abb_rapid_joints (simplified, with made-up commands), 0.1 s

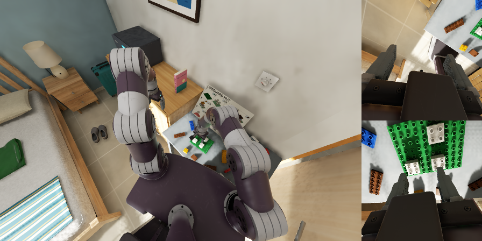R joints -37 62 22 76 0 20 51, 402 69 88, 0 0 -100, -25 -97 0, 57. L joints 32 16 31 92 0 41 -32, 389 395 325, 0 0 -100, 0 -100 0, 94. Torso joints 814. Base. Camera 4 34 936, 48 23 -85, 43 -90 0
T_ROB_R: MoveAbsJ [-36.9,61.8,22.3,75.9,-0.1,20.1,51.5], v10, fine, tool0;
T_ROB_R: g_MoveTo 56.5;
T_ROB_L: MoveAbsJ [31.9,16.4,30.5,92.5,0.0,40.6,-31.9], v10, fine, tool0;
T_ROB_L: g_MoveTo 94.0;
Set_torso [814.3];
Set_base [0.0,0.0,0.0];

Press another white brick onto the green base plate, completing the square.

T_ROB_R: MoveAbsJ [-29.3,56.0,26.2,83.3,-0.1,15.1,45.9], v400, fine, tool0;
T_ROB_L: MoveAbsJ [31.8,16.4,30.5,92.5,0.0,40.6,-31.8], v10, fine, tool0;
Set_base [0.0,0.1,0.0];
